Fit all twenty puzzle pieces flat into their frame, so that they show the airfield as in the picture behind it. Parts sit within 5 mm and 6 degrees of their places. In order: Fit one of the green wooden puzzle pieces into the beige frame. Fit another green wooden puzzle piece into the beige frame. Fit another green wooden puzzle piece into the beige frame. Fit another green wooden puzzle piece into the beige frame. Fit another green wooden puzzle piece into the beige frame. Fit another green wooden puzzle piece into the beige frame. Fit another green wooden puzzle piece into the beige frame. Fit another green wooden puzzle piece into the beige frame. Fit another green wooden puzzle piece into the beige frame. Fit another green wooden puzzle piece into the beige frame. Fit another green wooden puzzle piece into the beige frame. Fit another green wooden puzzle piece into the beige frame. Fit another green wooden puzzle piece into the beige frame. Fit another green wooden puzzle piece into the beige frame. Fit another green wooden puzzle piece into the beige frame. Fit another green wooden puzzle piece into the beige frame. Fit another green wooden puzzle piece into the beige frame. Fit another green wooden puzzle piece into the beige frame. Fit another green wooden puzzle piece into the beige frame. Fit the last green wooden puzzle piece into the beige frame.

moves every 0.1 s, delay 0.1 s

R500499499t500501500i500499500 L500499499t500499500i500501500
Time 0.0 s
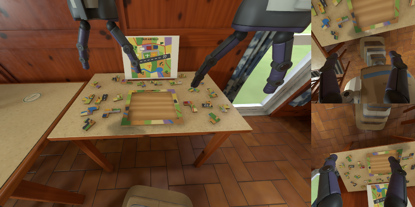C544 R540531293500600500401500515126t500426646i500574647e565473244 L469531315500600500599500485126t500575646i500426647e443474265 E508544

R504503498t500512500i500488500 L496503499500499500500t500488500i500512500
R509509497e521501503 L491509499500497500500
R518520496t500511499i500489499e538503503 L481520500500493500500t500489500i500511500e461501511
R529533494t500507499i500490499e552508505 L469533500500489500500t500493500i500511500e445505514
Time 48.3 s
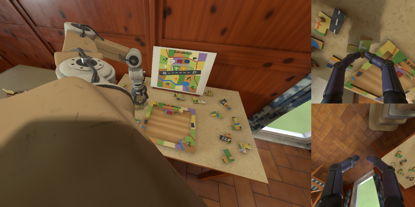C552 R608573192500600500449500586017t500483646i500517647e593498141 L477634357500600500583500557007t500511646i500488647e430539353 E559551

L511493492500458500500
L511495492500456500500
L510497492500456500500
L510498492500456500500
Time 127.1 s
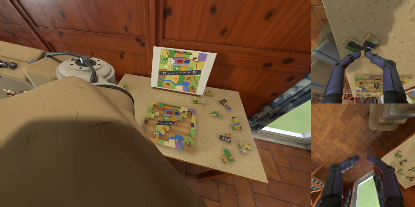C552 R609573192500600500449500586017t500483646i500517647e593499142 L437646319527596496514500599009t500513646i500487647e395529307 E559551

Lt500499499i500503499
Lt500495497i500508496
Lt500491496i500514493
L500493499t500490496i500515493
L500482499t500490496
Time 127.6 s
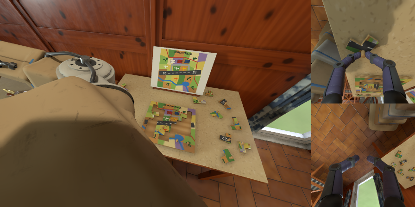C552 R609573192500600500449500586017t500483646i500517647e593499142 L437645319527596496514500599007t500512645i500489646e395528307 E559551

L504474501500502500500e507472508
L511473505500504500500e510473515
L526479511500508499500e512485525
L542486519500514499500e516500540
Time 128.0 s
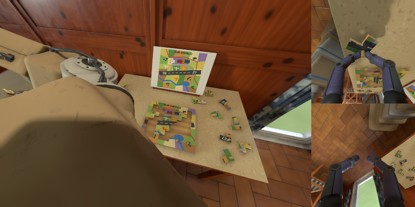C552 R609573192500600500449500586017t500483646i500517647e593499142 L442635322527596494520500598007t500512645i500489646e399519313 E559551

L554492521500518500500
L560495520500519500500
L562497516500519499500
L564498512500519499500
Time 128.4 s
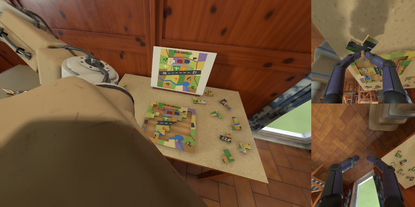C552 R608573192500600500449500586017t500483646i500517647e593498142 L471633330524596486550501587007t500512645i500489646e411526336 E559551

L565498507501519500500
L564498502501519500500
L565498498501519500500
L564498493500519500500
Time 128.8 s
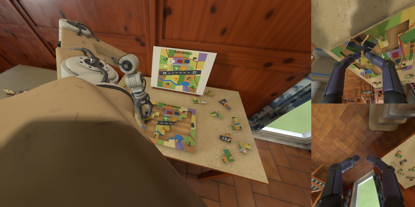C552 R608573192500600500449500586017t500483646i500517647e593498141 L495633331520596480570500571007t500512645i500489646e435540355 E559551

L563499488500519500500e573523521
L563499483501519500500
L558500482501518500500
L551502480500516500500
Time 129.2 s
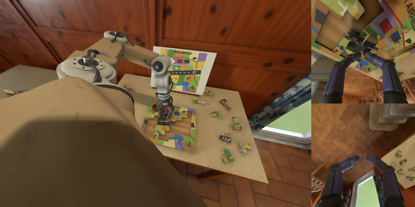C552 R608573192500600500449500586017t500483646i500517647e592498141 L525633324512596475589501546007t500512645i500489646e466549361 E559551

L538505483500513499500e550505494
L525509488501509499500e535505493
L512512493501504499500
L504514497
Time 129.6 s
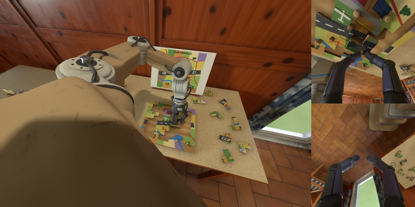C552 R608573192500600500449500586017t500483646i500517647e592499141 L534637320509596474593501536007t500512645i500489646e482552358 E559551

L499511499
hold
L499500500
hold
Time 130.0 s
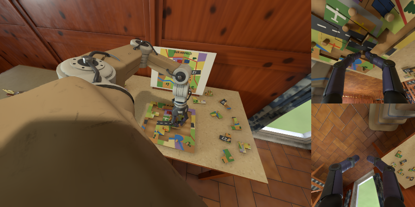C552 R608573192500600500449500586017t500483646i500517647e592499141 L534641320510596474593500536007t500512645i500489646e482554358 E559551

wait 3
L498498499
hold
hold
L499499499
hold
hold
L499501499501500501500
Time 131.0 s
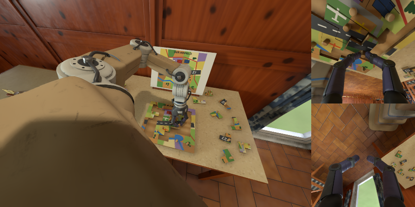C552 R608573192500600500449500586017t500483646i500517647e592499141 L534641320510596474593500536007t500512645i500489646e482554358 E559551

L499503499
L499505499
L499506499
L499505501
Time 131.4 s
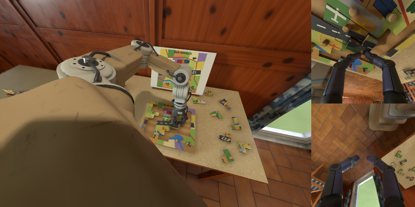C552 R608573192500600500449500586017t500483646i500517647e592499141 L534643319509596475593501536007t500512645i500489646e483555357 E559551

L498503502
L498502502501500500500
L499502500
hold
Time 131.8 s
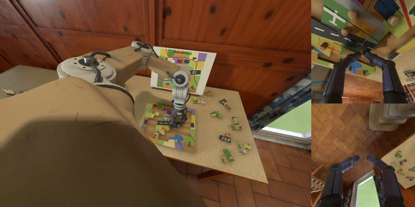C552 R608573192500600500449500586017t500483646i500517647e592499141 L534645320509597476593501536007t500512645i500489646e483556357 E559551

hold
hold
L499499500t500495498i500507497
Lt500499500i500501500
Lt500502500i500498500
Lt500504500i500497500
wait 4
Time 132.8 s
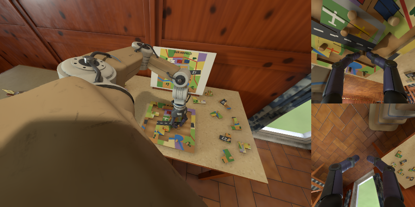C552 R608573192500600500449500586017t500483646i500517647e592499141 L534645320509597476593501536014t500516645i500485646e483556357 E559551

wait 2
L499492499
L498481499
L495476502i500499500
L490477508500499501500t500501500i500498500
